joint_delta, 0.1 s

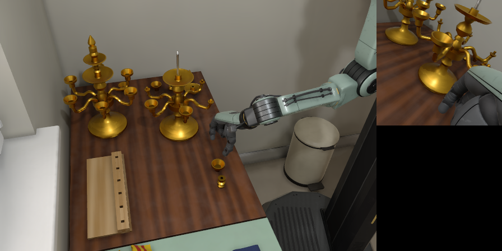R joints -26 -8 101 -38 -79 92, 490 63 115, 19 9 -98, 51 -86 2, 41, tips 19 15 148, 19 97 150, 8 52 89, -13 48 79. Torso joints 832. Base. Camera 553 948 1009, 4 -74 -68, -100 -5 0

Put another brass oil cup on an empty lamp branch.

R481512429493536554501t501500500i499500500m500500500r500500500 B500500500
